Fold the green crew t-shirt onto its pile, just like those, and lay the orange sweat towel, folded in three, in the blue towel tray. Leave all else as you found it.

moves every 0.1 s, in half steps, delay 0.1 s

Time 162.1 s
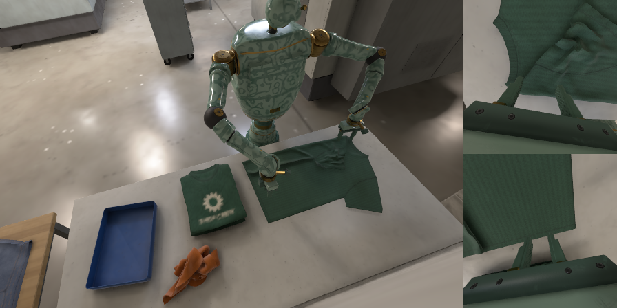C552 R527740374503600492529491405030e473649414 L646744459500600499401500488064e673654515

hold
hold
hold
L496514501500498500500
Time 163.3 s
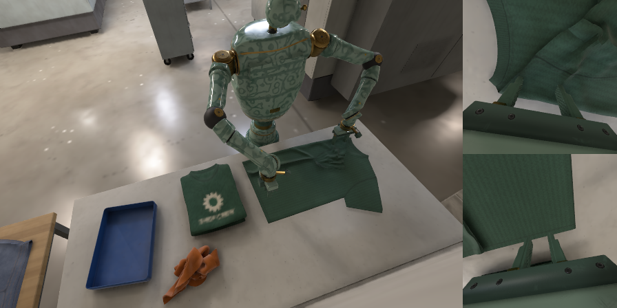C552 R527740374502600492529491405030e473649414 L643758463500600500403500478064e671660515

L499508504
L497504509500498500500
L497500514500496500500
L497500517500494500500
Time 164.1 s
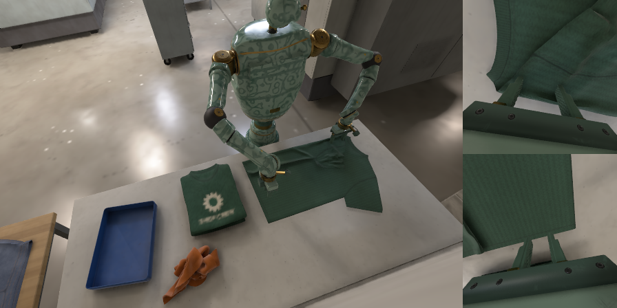C552 R527740374502600492529491405030e473649414 L641760468500600500404500472064e671660517

L496500518500494500500
hold
hold
hold
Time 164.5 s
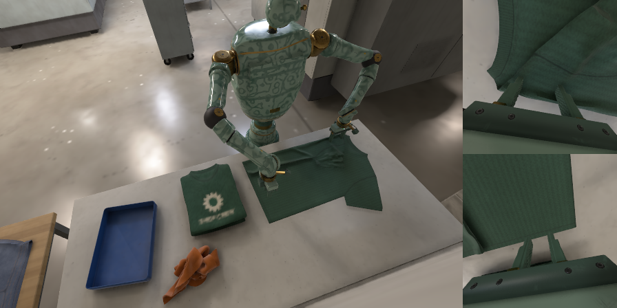C552 R527740374502600492529491405030e473649414 L641760471500600500405500469064e672660519

hold
L501484499500504500497
L503470497500508500506
L504466496500510500500
L504470496500510500500
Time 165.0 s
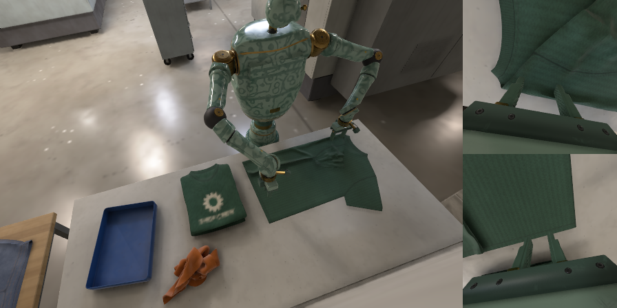C552 R527740374502600492529491405030e473649414 L641756470500600500404500473060e672658520

L503478494500512500500
L504490496500516500500
L504498496500522500500
L504498496500524500497
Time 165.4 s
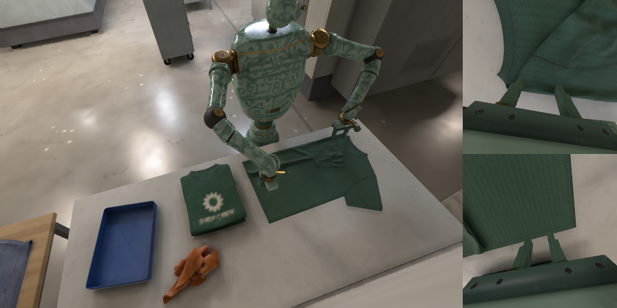C552 R527740374502600492529491405030e473649414 L642752469500600500401500483060e673656521

L506496494500526500500
L507496493500528500500
L507496493500530500500
L507496493500532500500
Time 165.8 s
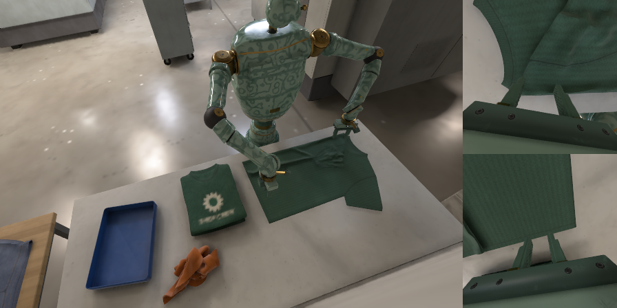C552 R527740374502600492529491405030e473649414 L644752468500600500400500504057e673656521

L508496494500534500500e501492493
L508496494500536500496
L507496493501536499500
L507496493501536499500
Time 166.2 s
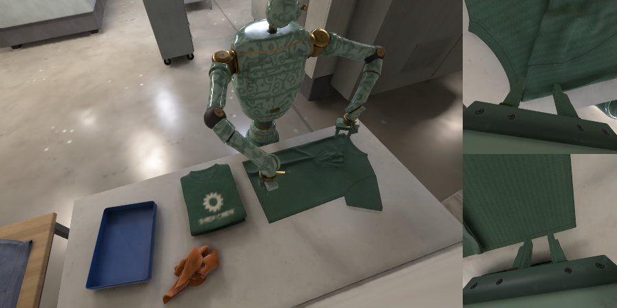C552 R527740374502600492529491405030e473649414 L645751466500600500404500529053e673654520

L510496493500538500500
L510496493500538500497
L510496493500538500500
L508496491500538500500
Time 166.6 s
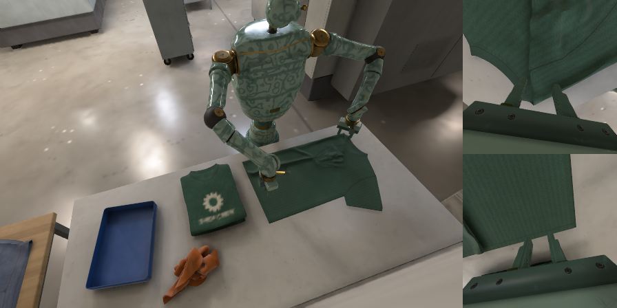C552 R527740374502600492529491405030e473649414 L647750465500600500416500555050e673654519

L507496493500536500500
L507496493500534500497
L508496494500534500500
L508496494500534500500
